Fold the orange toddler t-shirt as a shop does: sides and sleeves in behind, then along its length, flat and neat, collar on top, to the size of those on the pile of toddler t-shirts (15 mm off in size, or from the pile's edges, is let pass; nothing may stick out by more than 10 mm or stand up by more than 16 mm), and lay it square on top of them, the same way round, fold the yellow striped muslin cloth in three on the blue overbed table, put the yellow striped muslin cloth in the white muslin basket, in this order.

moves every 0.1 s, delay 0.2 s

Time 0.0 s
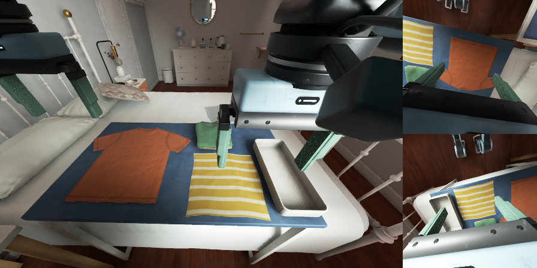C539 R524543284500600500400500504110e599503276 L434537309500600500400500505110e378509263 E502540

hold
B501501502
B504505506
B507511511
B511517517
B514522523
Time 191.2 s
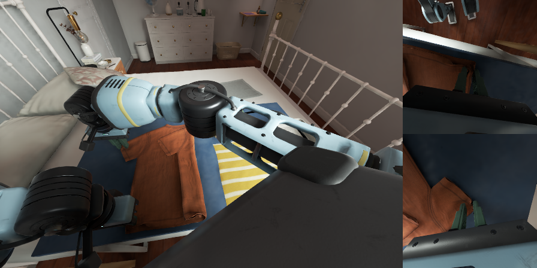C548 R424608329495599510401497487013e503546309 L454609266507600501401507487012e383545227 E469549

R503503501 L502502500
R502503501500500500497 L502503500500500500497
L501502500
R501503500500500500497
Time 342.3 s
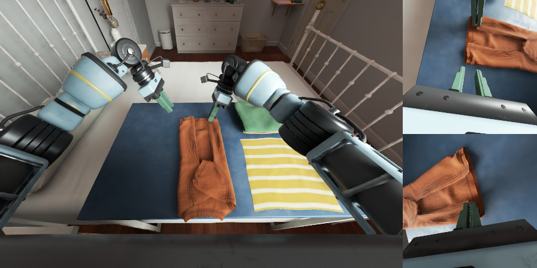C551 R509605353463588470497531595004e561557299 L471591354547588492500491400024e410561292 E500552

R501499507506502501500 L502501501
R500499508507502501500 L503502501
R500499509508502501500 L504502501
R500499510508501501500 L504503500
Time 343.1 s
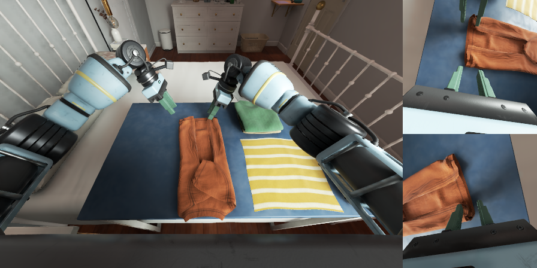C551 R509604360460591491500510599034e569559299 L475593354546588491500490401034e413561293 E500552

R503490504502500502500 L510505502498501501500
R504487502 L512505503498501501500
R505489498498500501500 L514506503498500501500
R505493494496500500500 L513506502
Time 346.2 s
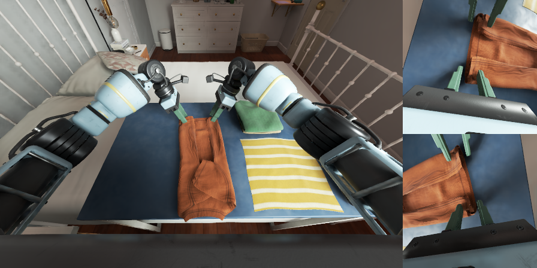C551 R512606357459590484493514599034e572561298 L484606355543590490507486401034e421566294 E500552

R498503500 L501503500
R499503500 L501503500
R499503499 L501503500
L501503500
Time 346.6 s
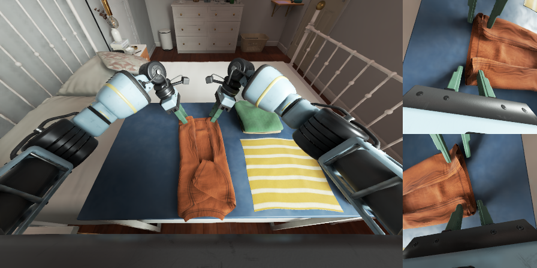C551 R511607357459590485493514599033e571561298 L484607355543590490507486401034e421566294 E500552

L501503500500500500500
hold
hold
R498503499499500501497 L501503499500500500497
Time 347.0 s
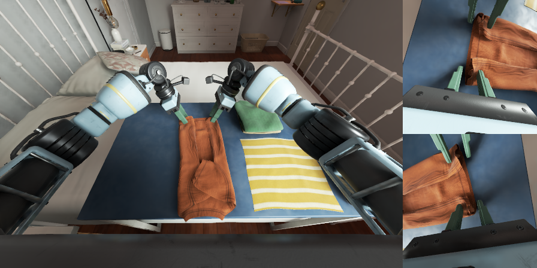C551 R511607357459590485493513599034e572561298 L484607355543590491507487401033e421566294 E500552

L501503498
R499503498499500500497 L501503497499500500497
R499503497
R499503496499499500497 L501502497499501500497
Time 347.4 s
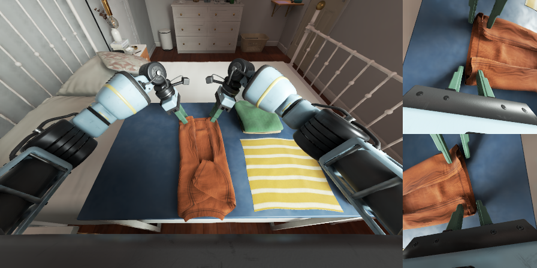C551 R511607357458590485494513599029e572561298 L484607355543590492507487401029e420566294 E500552

R499502496 L501502496
R499502496499500500497 L501502496499500500497
R499502496 L501502496
R500502496499500500497 L501502497499500500497
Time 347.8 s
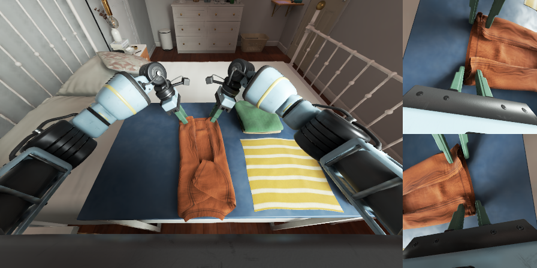C551 R511607356458590485493513599024e573562298 L485607354543590491507487401024e420567294 E500552

L500502497
R500503497500500500497 L500502497499500500497
R500503497 L500502497
R500503497499500500497 L500502497499501500497
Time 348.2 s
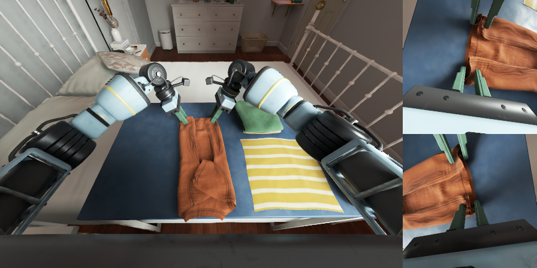C551 R511607355458590485494513599019e574562297 L485607353543590491507487401019e419567293 E500552

R500503497 L501502497
R500503498499500500497 L501502497500500500497
R500503498
R500503498500500500497 L500502499499500500497
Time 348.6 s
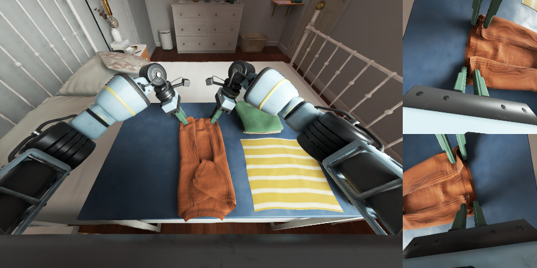C551 R511607354458589485493514599014e575563297 L485607352543590491507487401014e419568293 E500552

L500503499499500500500
R500503500500500499497 L500503500500500500497
hold
R500504500500500500497 L499503501500500500497
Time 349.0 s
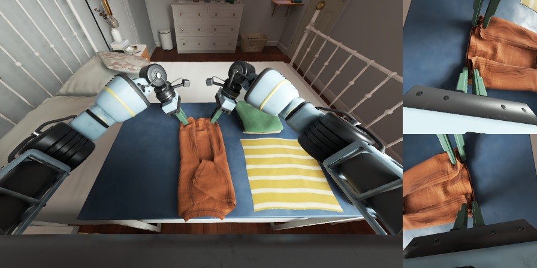C551 R511607354458589485493514599009e575563297 L485607351543590490506486401008e418568293 E500552

hold
R500504501
hold
hold
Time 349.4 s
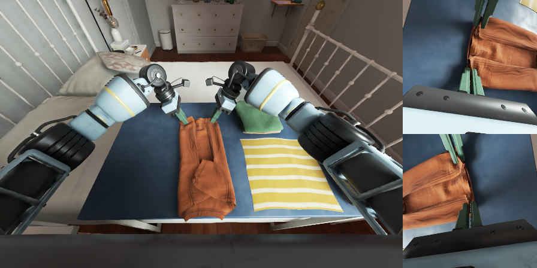C551 R511607354458589484493514599006e575563297 L485607351544589490506486401004e418568293 E500552

R501498501501499499505 L499496501501499501505
R502491500503499498500 L498489500502498502500
R502485499504500499500 L498483499503499501500
R501481497504500500505 L499480497504500500500
R502478494505500501500 L499478494505500500500
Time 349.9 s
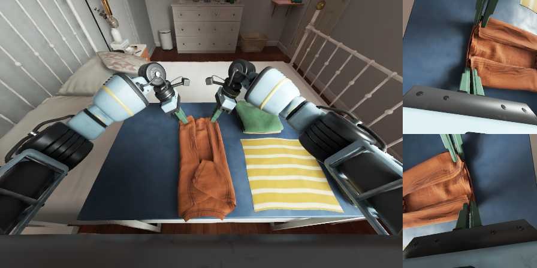C551 R512604353459590486492512599005e578562297 L485604351542590493508488401004e416566293 E500552

R502476492505500501500 L499477492505500501500
R502474489506500500500 L500476489506500501500
R501474485506500500500 L501475485506500500500
R502475481506500500500 L501475481506500500500
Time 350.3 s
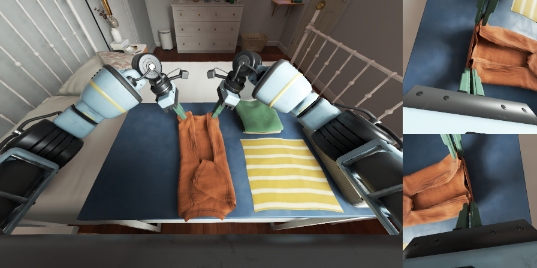C551 R512595350459591493493504600005e585560296 L484595348542591500508496400004e411564292 E500552

R502476478506500501500 L502475478506500501500
R502477475506500501500 L502478475506501501500
R502480472506500500500 L502480472506501501500
R502483470506500500500 L503483471506500500500
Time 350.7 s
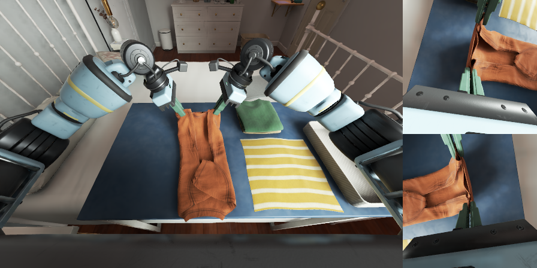C551 R513584342458591502493494600005e594558293 L485584339541591509508506400004e405562290 E500552

R502486470506500500500 L503486470506500500500
R503490471506500500500 L503490471506501501500
R503492472505500501500 L502493472505501501500
R502494474504500501500 L502495474504500500500
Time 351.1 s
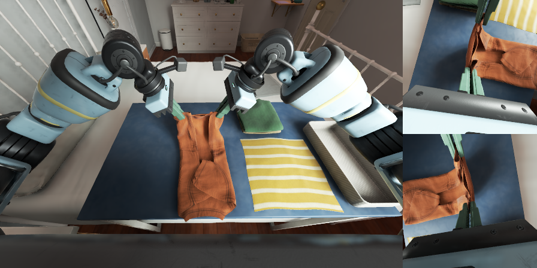C551 R514577329458590511493484599005e602557290 L486577326541590517507515401004e400560288 E500552

R501497477504500500500 L502497477504500500500
R501499481504500500500 L501498481504500501500
R501499484503500500500 L501500485
R501500491 L501500492501500500500
